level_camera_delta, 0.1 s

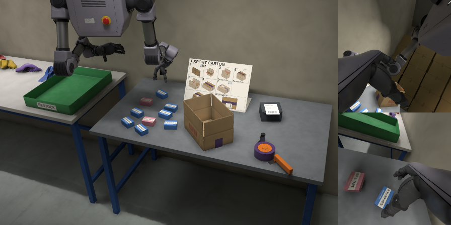R -134 1133 2216, -5 96 -26, -68 16 71, 96, tips 15 -9 124, 26 103 125, 5 102 125, -11 40 66, -27 37 60. L -380 819 1962, 50 18 -84, -82 42 -39, 96, tips 15 12 123, 26 -104 125, 5 -107 125, -16 -107 121, -40 -102 103. Base. Camera 2043, -4 54 84, 100 7 0

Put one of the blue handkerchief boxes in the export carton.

R504533490500502498499t500500500i500499500m500500500r500500500l500501500 L500500500t500500500i500498499m500500500r500501501l500500500 B500500500
